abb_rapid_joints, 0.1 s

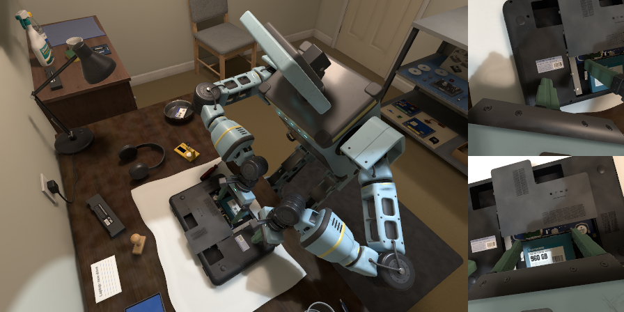R joints 132 0 -105 101 -113 82 104, 497 64 53, 47 -4 -88, -1 -100 4, 99. L joints 85 55 -51 131 -119 88 39, 480 216 61, 37 -19 -91, -42 -91 1, 0. Torso joints 299. Base. Camera 756 495 923, -36 -55 -75, -85 53 2
T_ROB_R: MoveAbsJ [131.8,0.3,-105.4,100.6,-112.6,81.6,104.5], vmax, fine, tool0;
T_ROB_R: g_MoveTo 98.7;
T_ROB_L: MoveAbsJ [84.5,55.4,-51.0,130.7,-118.7,87.7,39.0], vmax, fine, tool0;
T_ROB_L: g_MoveTo 0.0;
Set_torso [299.1];
Set_base [0.0,0.0,0.0];

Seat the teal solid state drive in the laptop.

T_ROB_R: MoveAbsJ [130.3,1.7,-104.4,99.2,-110.5,79.7,101.9], vmax, fine, tool0;
T_ROB_R: g_MoveTo 88.9;
T_ROB_L: MoveAbsJ [84.5,55.3,-51.0,130.7,-118.7,87.7,39.1], vmax, fine, tool0;
